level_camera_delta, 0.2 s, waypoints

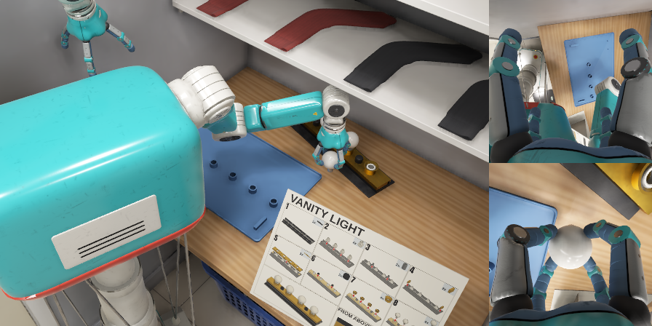R 268 1048 988, 9 100 0, 40 -3 -91, 45, tips 0 -29 122, 29 0 122, 0 30 122, -29 0 122. L -312 647 942, 0 93 37, 4 -37 93, 126, tips 0 73 123, 73 0 123, 0 -73 123, -73 0 123. Base. Camera 1157, 1 73 68, 100 -2 0

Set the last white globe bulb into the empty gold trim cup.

R549498512499486500485t500509497i485500495m500485495r515500495 L500500500500500500500 B500500500
